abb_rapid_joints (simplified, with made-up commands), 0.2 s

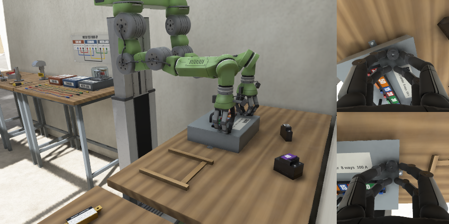R joints -3 -6 93 5 37 -113 130, 542 -172 90, 0 0 -100, 0 -100 0, 27, tips 18 -22 148, 18 20 147, -18 10 143, -18 -9 143. L joints -17 11 44 55 55 -142 -130, 552 57 90, 0 0 -100, 93 -37 0, 27, tips 19 21 147, 18 -22 147, -18 -9 143, -18 10 143. Torso joints 799. Base. Camera 908 -1056 485, -56 76 -32, 81 58 -4
T_ROB_R: MoveAbsJ [-3.2,-5.9,92.9,5.5,37.0,-112.7,130.3], v10, fine, tool0;
T_ROB_R: g_MoveTo 26.8;
T_ROB_R: Set_thumb [18.1,-22.4,148.0];
T_ROB_R: Set_index [18.4,20.4,146.6];
T_ROB_R: Set_middle [-18.4,9.8,142.9];
T_ROB_R: Set_ring [-18.4,-9.2,142.8];
T_ROB_L: MoveAbsJ [-16.7,11.0,43.7,55.4,55.1,-141.5,-129.7], v10, fine, tool0;
T_ROB_L: g_MoveTo 26.7;
T_ROB_L: Set_thumb [19.0,20.9,147.1];
T_ROB_L: Set_index [18.4,-21.8,147.2];
T_ROB_L: Set_middle [-18.4,-9.4,142.8];
T_ROB_L: Set_ring [-18.4,9.6,142.6];
Set_torso [799.0];
Set_base [0.0,0.0,0.0];

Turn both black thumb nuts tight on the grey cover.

T_ROB_R: MoveAbsJ [-2.2,-5.9,90.3,9.6,38.0,-115.0,102.7], v100, fine, tool0;
T_ROB_R: g_MoveTo 33.6;
T_ROB_R: Set_thumb [18.1,-25.6,147.0];
T_ROB_R: Set_index [18.4,24.3,146.6];
T_ROB_R: Set_middle [-18.4,20.5,145.5];
T_ROB_R: Set_ring [-18.4,-20.5,145.4];
T_ROB_L: MoveAbsJ [-16.5,11.8,46.8,49.2,51.9,-137.4,-105.4], v150, fine, tool0;
T_ROB_L: g_MoveTo 32.8;
T_ROB_L: Set_thumb [19.0,24.7,147.0];
T_ROB_L: Set_index [18.4,-25.1,147.2];
T_ROB_L: Set_middle [-18.4,-20.7,145.9];
T_ROB_L: Set_ring [-18.4,20.9,145.7];
Set_base [-0.1,0.0,0.0];
